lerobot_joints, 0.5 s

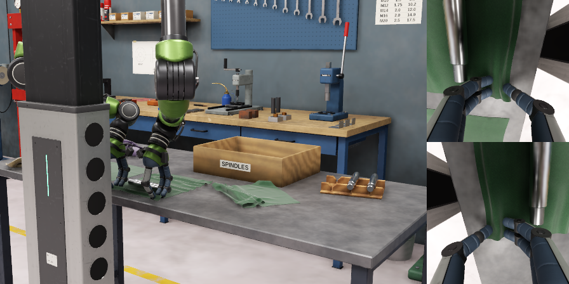R joints -44 -27 100 27 -101 43, 144 -95 18, 3 0 -100, 100 -3 3, 17, tips 0 -17 145, 12 17 147, -12 17 147. L joints -42 -26 99 25 -103 40, 150 98 17, 2 0 -100, -100 2 -2, 17, tips 0 17 145, 12 -17 147, -12 -16 147. Torso joints 840. Base. Camera -1036 -1194 458, 79 59 -17, 60 -80 0
{"right_j1.pos": -43.5, "right_j2.pos": -27.1, "right_j3.pos": 99.7, "right_j4.pos": 26.8, "right_j5.pos": -100.7, "right_j6.pos": 43.3, "right_grip.pos": 14, "right_thumb_x.pos": 0.0, "right_thumb_y.pos": -17.5, "right_thumb_z.pos": 145.4, "right_index_x.pos": 11.5, "right_index_y.pos": 16.6, "right_index_z.pos": 147.1, "right_middle_x.pos": -11.5, "right_middle_y.pos": 16.8, "right_middle_z.pos": 146.7, "left_j1.pos": -42.4, "left_j2.pos": -26.3, "left_j3.pos": 99.2, "left_j4.pos": 25.0, "left_j5.pos": -102.7, "left_j6.pos": 39.9, "left_grip.pos": 13, "left_thumb_x.pos": 0.0, "left_thumb_y.pos": 17.3, "left_thumb_z.pos": 145.2, "left_index_x.pos": 11.5, "left_index_y.pos": -16.9, "left_index_z.pos": 146.6, "left_middle_x.pos": -11.5, "left_middle_y.pos": -16.4, "left_middle_z.pos": 146.7, "t1.pos": 839.6, "forward.pos": 0.0, "left.pos": 0.0, "turn_left.pos": 0.0}

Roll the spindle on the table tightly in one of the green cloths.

{"right_j1.pos": -41.8, "right_j2.pos": -26.3, "right_j3.pos": 99.1, "right_j4.pos": 25.8, "right_j5.pos": -101.4, "right_j6.pos": 41.9, "right_grip.pos": 0, "right_thumb_x.pos": 0.0, "right_thumb_y.pos": -8.7, "right_thumb_z.pos": 145.7, "right_index_x.pos": 11.5, "right_index_y.pos": 5.4, "right_index_z.pos": 147.1, "right_middle_x.pos": -11.5, "right_middle_y.pos": 7.5, "right_middle_z.pos": 146.7, "left_j1.pos": -40.9, "left_j2.pos": -25.5, "left_j3.pos": 98.6, "left_j4.pos": 24.1, "left_j5.pos": -103.4, "left_j6.pos": 38.6, "left_grip.pos": 1, "left_thumb_x.pos": 0.0, "left_thumb_y.pos": 10.5, "left_thumb_z.pos": 145.5, "left_index_x.pos": 11.5, "left_index_y.pos": -7.5, "left_index_z.pos": 146.6, "left_middle_x.pos": -11.5, "left_middle_y.pos": -6.9, "left_middle_z.pos": 146.6, "t1.pos": 839.1, "forward.pos": 0.2, "left.pos": 0.0, "turn_left.pos": 0.0}
